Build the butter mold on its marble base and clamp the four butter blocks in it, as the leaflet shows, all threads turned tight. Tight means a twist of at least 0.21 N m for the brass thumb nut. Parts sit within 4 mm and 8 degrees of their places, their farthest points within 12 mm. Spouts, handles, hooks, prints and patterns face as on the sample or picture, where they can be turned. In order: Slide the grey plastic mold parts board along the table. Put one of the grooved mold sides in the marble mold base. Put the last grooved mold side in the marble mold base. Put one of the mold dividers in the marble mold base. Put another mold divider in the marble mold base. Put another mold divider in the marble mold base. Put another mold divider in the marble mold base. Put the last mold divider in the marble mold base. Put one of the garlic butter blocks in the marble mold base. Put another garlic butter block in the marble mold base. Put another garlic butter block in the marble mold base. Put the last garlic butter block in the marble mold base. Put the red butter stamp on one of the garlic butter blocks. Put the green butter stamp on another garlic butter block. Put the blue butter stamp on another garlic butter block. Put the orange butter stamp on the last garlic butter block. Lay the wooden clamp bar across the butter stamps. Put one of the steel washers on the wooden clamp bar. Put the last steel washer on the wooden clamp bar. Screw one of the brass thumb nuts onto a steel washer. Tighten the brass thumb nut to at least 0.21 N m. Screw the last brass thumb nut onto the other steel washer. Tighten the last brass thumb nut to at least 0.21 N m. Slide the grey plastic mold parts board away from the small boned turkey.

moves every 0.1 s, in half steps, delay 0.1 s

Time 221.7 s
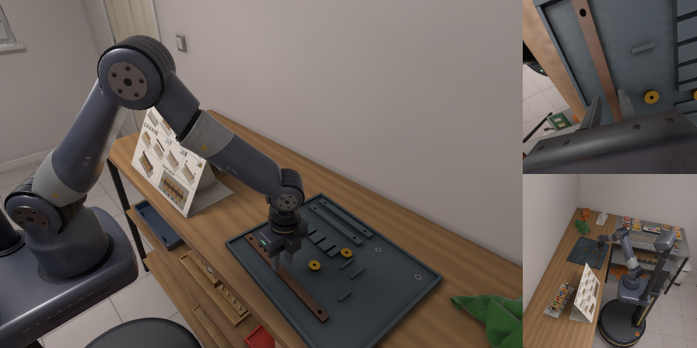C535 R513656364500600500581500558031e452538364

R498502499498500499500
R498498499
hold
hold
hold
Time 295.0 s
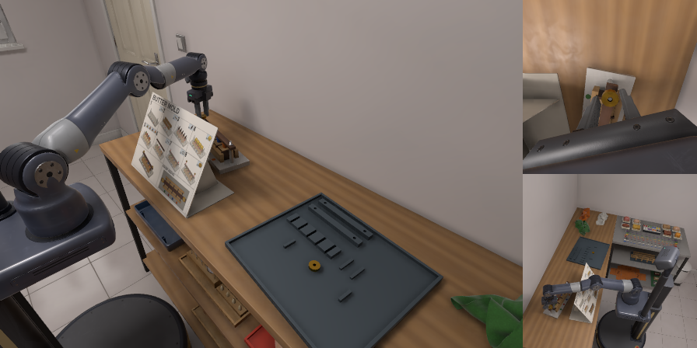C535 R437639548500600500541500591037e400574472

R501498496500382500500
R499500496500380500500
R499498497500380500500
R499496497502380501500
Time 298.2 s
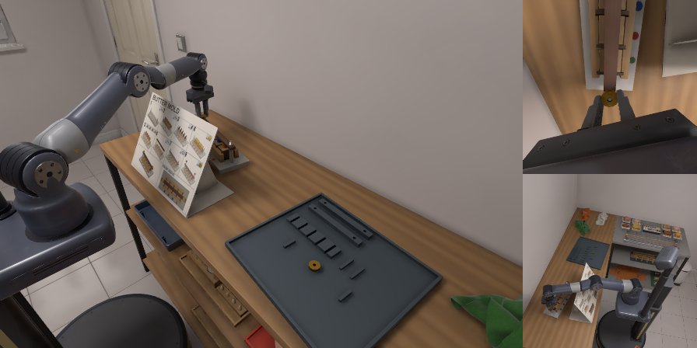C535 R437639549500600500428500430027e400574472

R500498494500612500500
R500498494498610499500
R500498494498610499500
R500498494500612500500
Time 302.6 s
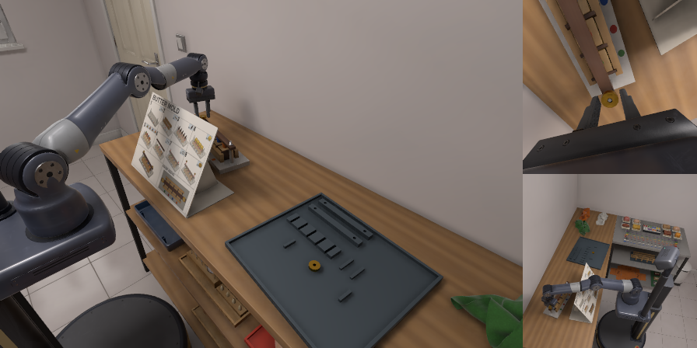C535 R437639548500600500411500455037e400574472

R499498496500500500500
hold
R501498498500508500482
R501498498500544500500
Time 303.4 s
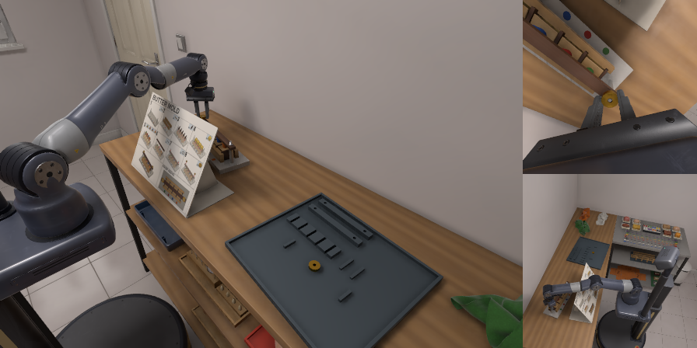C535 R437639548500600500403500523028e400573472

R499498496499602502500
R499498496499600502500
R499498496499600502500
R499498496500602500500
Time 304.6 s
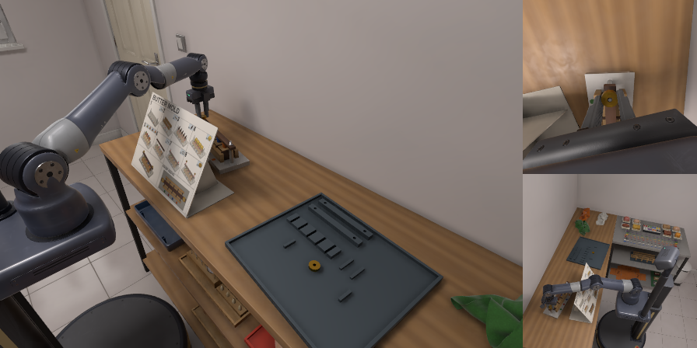C535 R437639548500600501576500565027e400573472

R499496496499604502500
R499496496500600500500
R499496496499594502500
R499496496499560502500
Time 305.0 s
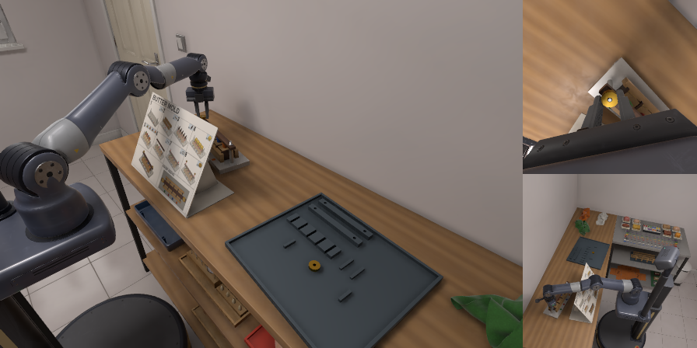C535 R437639548500600501600500495027e400573472

R499496496500522500500
hold
hold
R499496496500456500510
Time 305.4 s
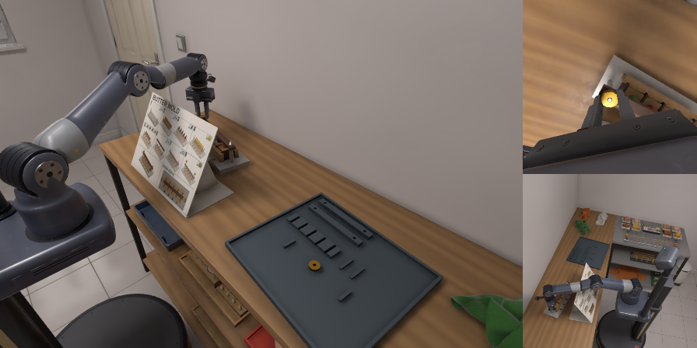C535 R437639548500600501597500477027e400573472

R499496496500410500500
R499498496500394500500
R499500497500392500500
R499500497500394500500
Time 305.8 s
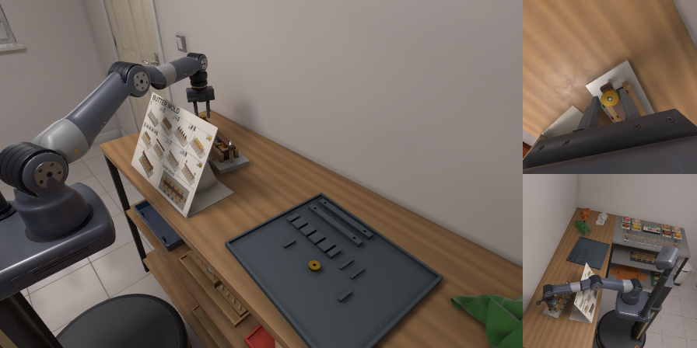C535 R437639548500600500592500539037e400574472

R501498498500396500500
R501498498502394501500
R499498496502394501500
R499498496501396498500
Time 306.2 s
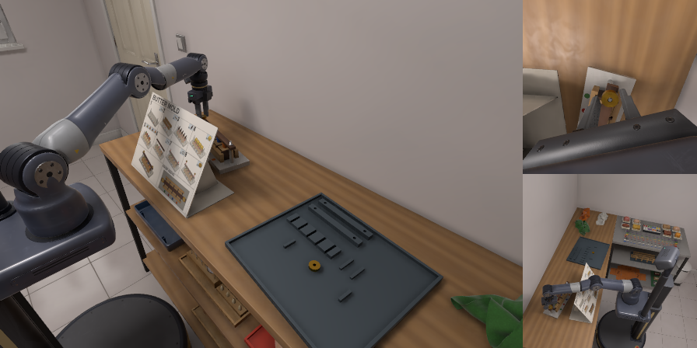C535 R437639548499600500536500593037e400575472

R501498498501402498500
R499498497500438500500
hold
hold
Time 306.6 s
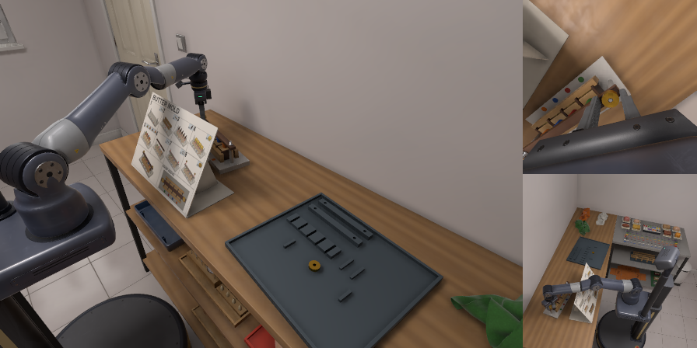C535 R437639548500600499480501598037e400574472

hold
R501496498500544500482
R501498498500588500500
R501498496500606500500
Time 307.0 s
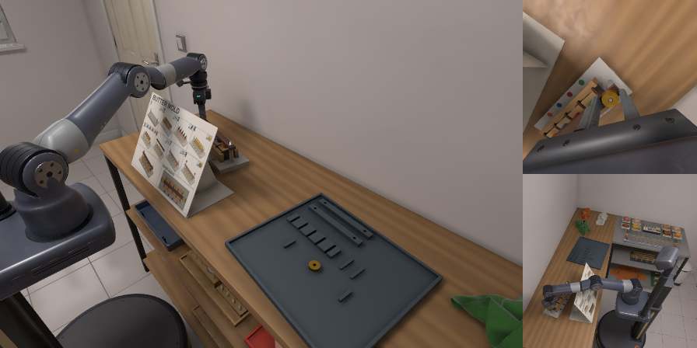C535 R437639548500600499502501600031e400574472

R500498494500606500500
R499498496500606500500
R499498496500602500500
R499498496500478500500
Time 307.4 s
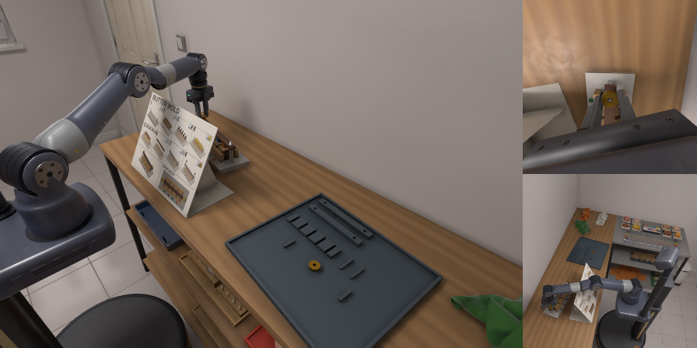C535 R437639549500600500572500569029e400574472

hold
hold
hold
hold
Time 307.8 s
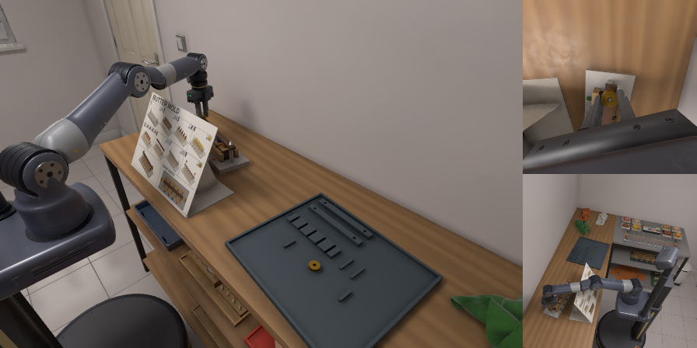C535 R437639548500600500558500582027e400574472

R499498497500500500511
hold
hold
hold
R501494496
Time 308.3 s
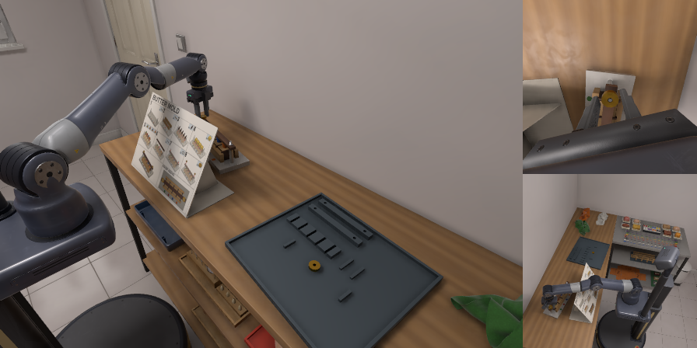C535 R436639549500600500557500582038e400574472

R502478494
R505464485
R518456460500496500500
R533456433500492500500
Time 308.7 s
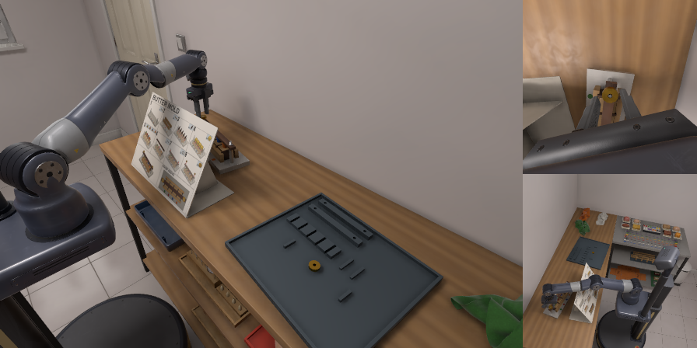C535 R437635548500600500557500582038e400572471

R548460407500484500500
R556470390500476500500
R558478384500470500500
R558484384500464500500
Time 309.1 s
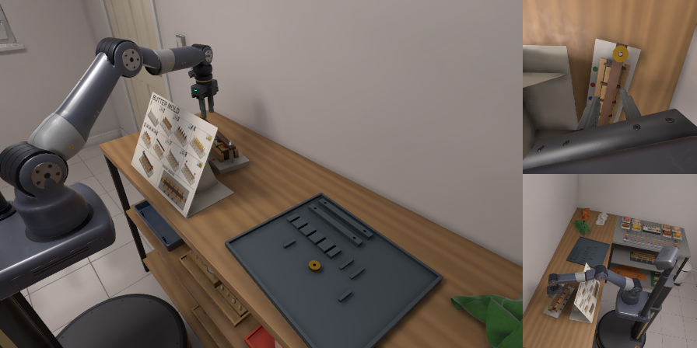C535 R447627529500600500547500588038e403553459

R561488383500458500500
R561490381500458500500
R561492381498458499500
R561494383498458499500
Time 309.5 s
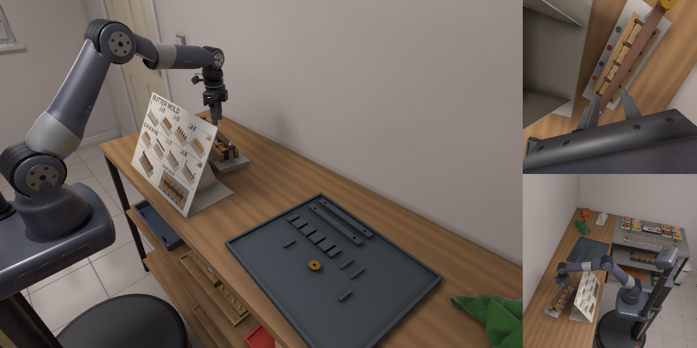C535 R460625504500600501520499598038e407541444

R561494383500458500500
R560496385500458500500
R561498383498458499500
R561498383498458499500
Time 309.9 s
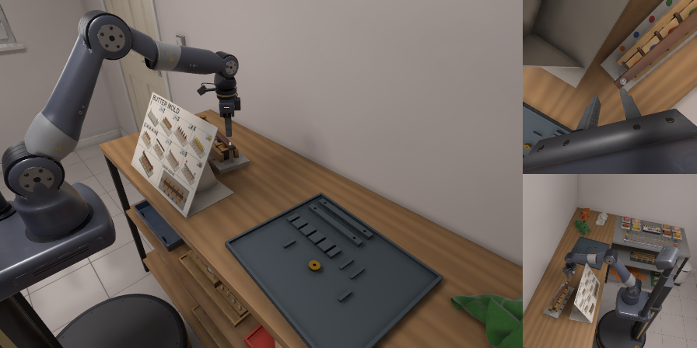C535 R473624479500600500488500599038e411536431

R560498385500458500500
R561498383500456500500
R560500385498458499500
R559502387499458497500
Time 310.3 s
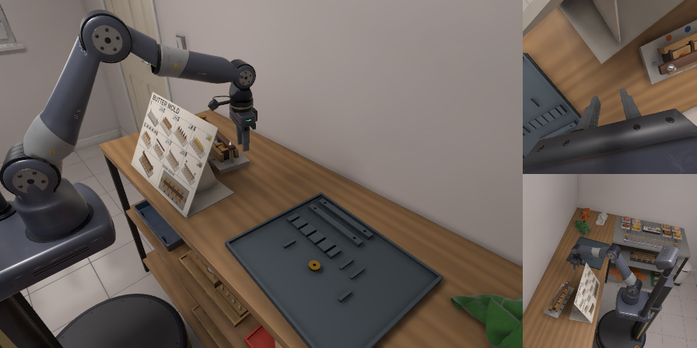C535 R487624454499600500457500590038e416535420

R560504385501458498500
R560506385500458500500
R560508385498458499500
R558514384498458499500
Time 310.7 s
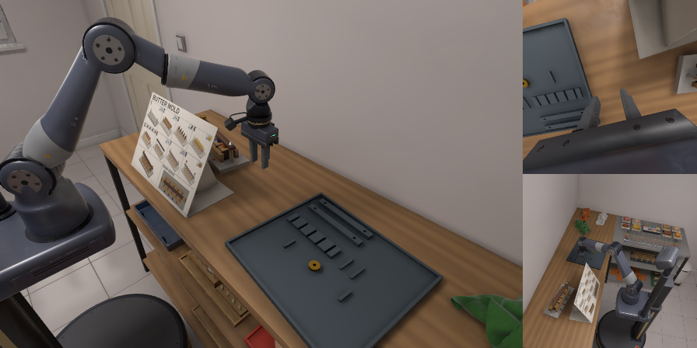C535 R501625429500600500431500573038e424538409

R558518384500458500500
R559524387500458500500
R558532391499458497500
R555542392499458497500
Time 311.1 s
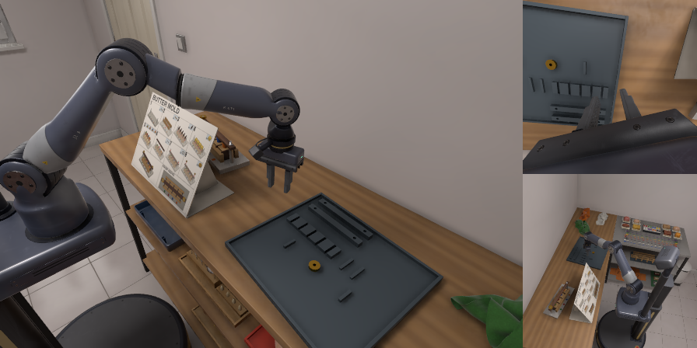C535 R514629404499600500412499548038e434547399

R551554399501464498500
R545568410500470500500
R534580429498478499500
R523584451499486497500
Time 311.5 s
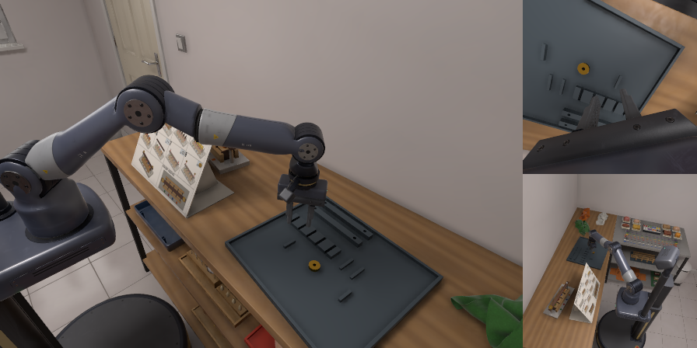C535 R526641382499600500402499522038e444564388

R510566476
R503542491
R500518500
R497504501500500500500
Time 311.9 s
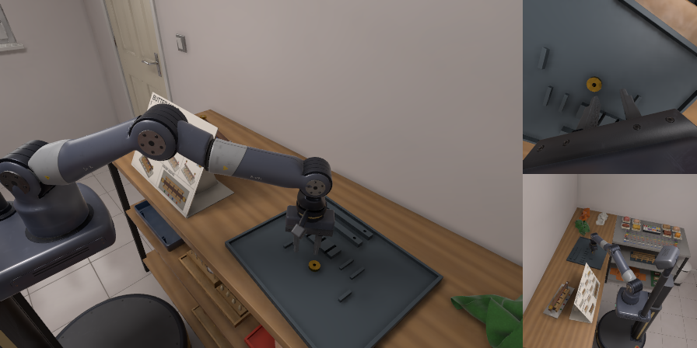C535 R529656375500600500401500516038e448575384

hold
hold
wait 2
R497496503
hold
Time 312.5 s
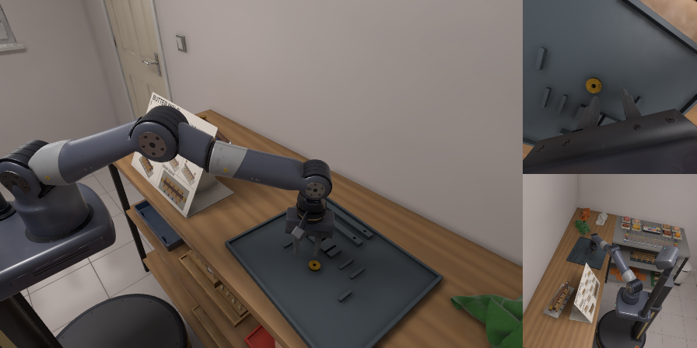C535 R529656375500600500401500516038e448575384

R497498503
R497498501
hold
hold
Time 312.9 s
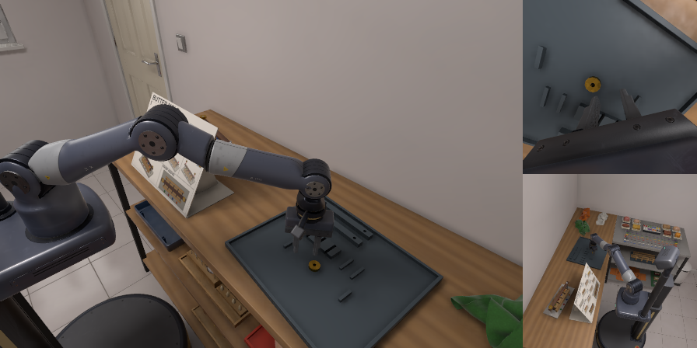C535 R529656375500600500401500516038e448575384

B500497500
B500487500
B500476500
B500473500
B500483499
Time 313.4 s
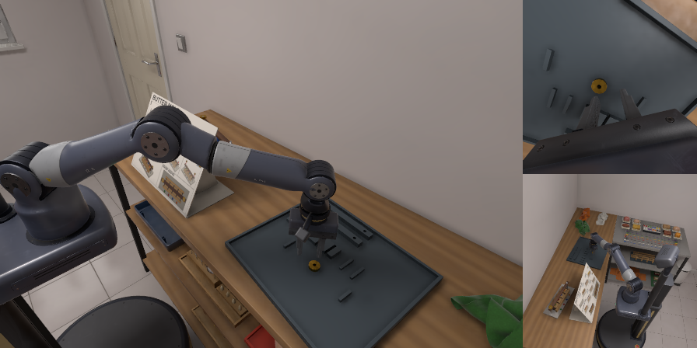C535 R532656372500600500401500516038e452575381

hold
hold
hold
hold
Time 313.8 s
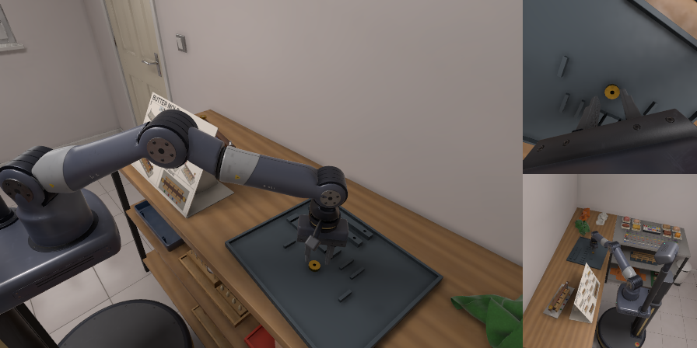C535 R535656368500600500401500516038e455574377

hold
hold
hold
R494506500
R489516501
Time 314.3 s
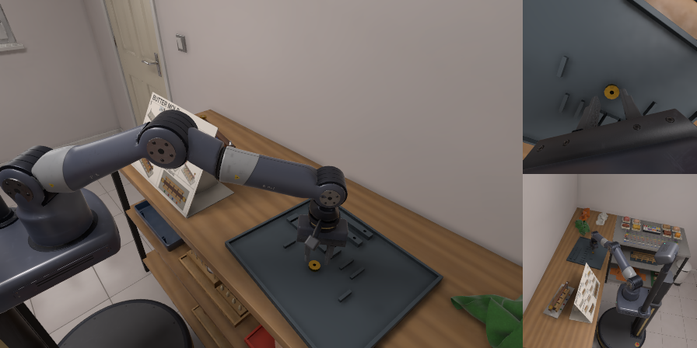C535 R535656368500600500401500516038e455575377

R491520501
R496520501
R497518501
R498512499
